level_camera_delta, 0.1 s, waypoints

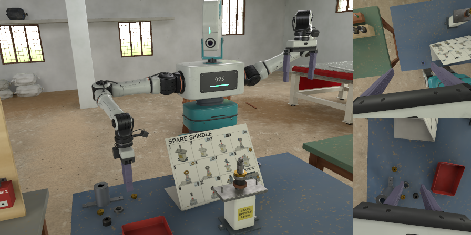R -212 560 973, 0 100 -1, 35 0 -94, 57. L 547 211 1262, 0 100 0, -94 0 -33, 128. Base. Camera 689, -1 29 96, 100 4 0

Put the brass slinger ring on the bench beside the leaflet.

R590420480501499499500 L499501499 B500500500
